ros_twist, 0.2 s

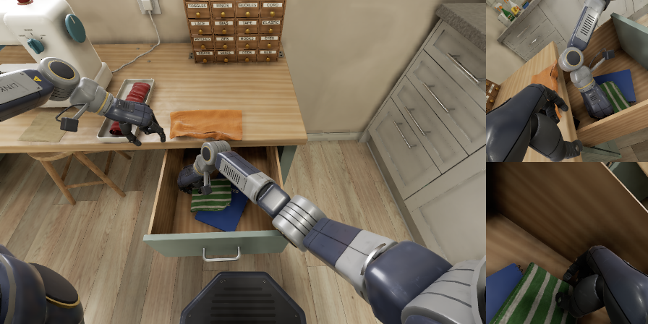R 467 179 36, 0 -7 -100, -1 100 -7, 12, tips 15 28 124, 15 66 125, 7 43 75, -10 41 66, -21 39 59. L 510 270 270, 1 -5 -100, -16 99 -5, 35, tips 15 -12 124, 15 -82 125, 7 -44 74, -10 -40 66, -21 -39 59. Base. Head 0 55. Camera 106 2 744, 57 0 -82, 0 -100 0

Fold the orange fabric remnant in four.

right_twist: {linear: {x: -0.002, y: 0.008, z: 0.021}, angular: {x: 0.00, y: 0.00, z: 0.00}}
right_gripper: {position: 0.012}
right_thumb: {thumb_x: 0.000, thumb_y: 0.000, thumb_z: 0.000}
right_index: {index_x: 0.000, index_y: 0.000, index_z: 0.000}
right_middle: {middle_x: 0.000, middle_y: 0.000, middle_z: 0.000}
right_ring: {ring_x: 0.000, ring_y: 0.000, ring_z: 0.000}
right_little: {little_x: 0.000, little_y: 0.000, little_z: 0.000}
left_twist: {linear: {x: 0.000, y: 0.000, z: 0.000}, angular: {x: 0.00, y: 0.00, z: 0.00}}
left_gripper: {position: 0.035}
left_thumb: {thumb_x: 0.000, thumb_y: 0.000, thumb_z: 0.000}
left_index: {index_x: 0.000, index_y: 0.000, index_z: 0.000}
left_middle: {middle_x: 0.000, middle_y: 0.000, middle_z: 0.000}
left_ring: {ring_x: 0.000, ring_y: 0.000, ring_z: 0.000}
left_little: {little_x: 0.000, little_y: 0.000, little_z: 0.000}
cmd_vel: {linear: {x: 0.000, y: 0.000}, angular: {z: 0.00}}
head: {pan: 0.00, tilt: 0.00}
